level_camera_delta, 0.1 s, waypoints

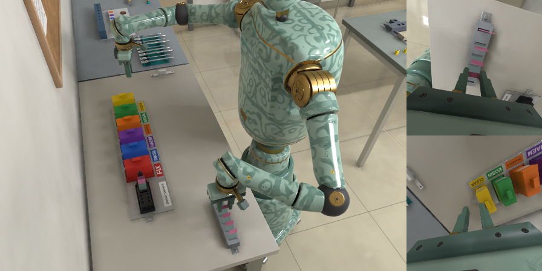R -315 859 1230, 0 100 0, 4 0 -100, 24. L 71 955 621, -1 100 4, -96 1 -29, 25. Base. Camera 1039, 0 71 70, 100 0 0

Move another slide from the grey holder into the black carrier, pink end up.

R500500500500501501500 L499470500500500499497 B500500500
